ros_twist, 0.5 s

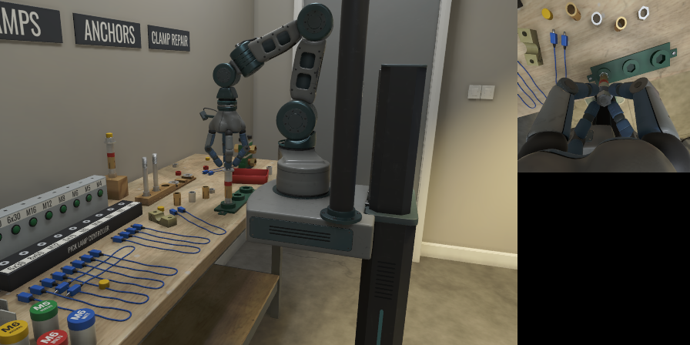R 326 -133 156, 0 0 -100, -89 -46 0, 29, tips 0 -24 157, 24 0 157, 0 24 157, -24 0 157. Base. Camera -146 1024 452, 29 -92 -26, -95 -31 1

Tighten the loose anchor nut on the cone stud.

twist: {linear: {x: 0.000, y: 0.000, z: -0.001}, angular: {x: 0.00, y: 0.00, z: 1.61}}
gripper: {position: 0.031}
thumb: {thumb_x: 0.000, thumb_y: -0.002, thumb_z: 0.000}
index: {index_x: 0.003, index_y: 0.000, index_z: 0.000}
middle: {middle_x: 0.000, middle_y: 0.003, middle_z: 0.000}
ring: {ring_x: -0.004, ring_y: 0.000, ring_z: 0.000}
cmd_vel: {linear: {x: 0.000, y: 0.000}, angular: {z: 0.000}}
